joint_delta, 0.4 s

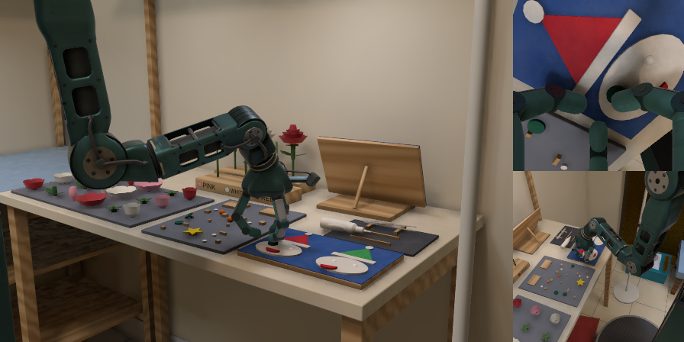R joints 16 0 106 23 -72 144, 430 -60 23, 0 0 -100, -95 -32 0, 27, tips 0 -22 137, 20 11 139, -18 11 136. Torso joints 726. Base. Camera -220 -875 387, 59 78 -21, 79 -61 -2

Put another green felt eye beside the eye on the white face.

R454503602525377488498t500501500i498499498m500500500 B500500500
